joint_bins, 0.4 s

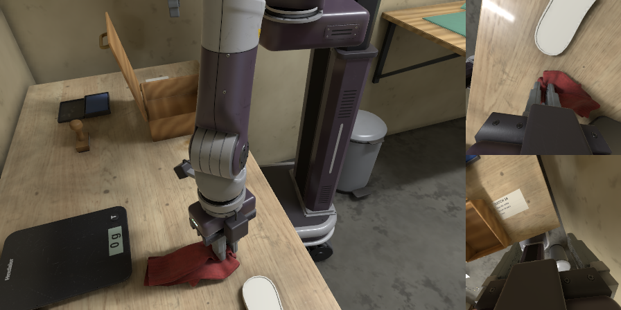R joints 2 5 31 122 0 21 -2, 329 -197 208, 0 0 -100, 0 -100 0, 94. L joints 64 52 29 76 1 22 54, 245 567 28, 0 -1 -100, 87 49 0, 15. Torso joints 723. Base. Camera 256 887 519, -7 -75 -66, -99 11 -2

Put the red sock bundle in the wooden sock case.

128 128 128 128 128 128 128 255 129 113 129 139 128 130 125 78 128 128 128 128
